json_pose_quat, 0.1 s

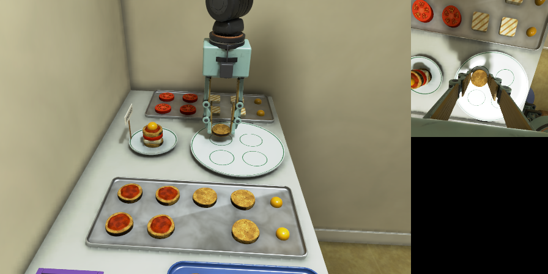R 591 -434 58, 0 0 -100, -100 -3 0, 54. Camera 621 340 521, 2 -83 -55, -100 -4 3
{"arm": {"position": [0.591, -0.434, 0.058], "rotation": [0.000, -0.716, 0.698, 0.002], "gripper": 0.054}}

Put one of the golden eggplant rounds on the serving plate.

{"arm": {"position": [0.591, -0.433, 0.042], "rotation": [-0.002, -0.716, 0.698, -0.002], "gripper": 0.053}}
